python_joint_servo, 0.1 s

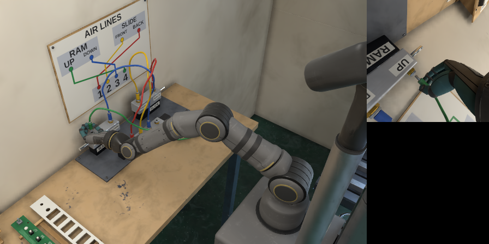R joints -12 55 9 78 16 -40 -108, 736 148 991, 86 -50 -7, 50 87 -4, 8, tips 13 28 104, 17 49 105, 3 48 105. Torso joints 557. Base. Camera -116 695 1900, 46 -57 -68, -78 -62 0
arm.servo_j([-0.202, 0.954, 0.159, 1.354, 0.280, -0.690, -1.892])
arm.gripper.move(0.008)
arm.move_thumb(0.013, 0.028, 0.104)
arm.move_index(0.017, 0.049, 0.105)
arm.move_middle(0.003, 0.048, 0.105)
torso.move(0.557)
base.move(0.000, 0.000, 0.000)

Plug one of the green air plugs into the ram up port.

arm.servo_j([-0.218, 0.959, 0.142, 1.349, 0.290, -0.695, -1.926])
arm.gripper.move(0.000)
arm.move_thumb(0.012, 0.044, 0.098)
arm.move_index(0.017, 0.037, 0.100)
arm.move_middle(0.004, 0.043, 0.102)
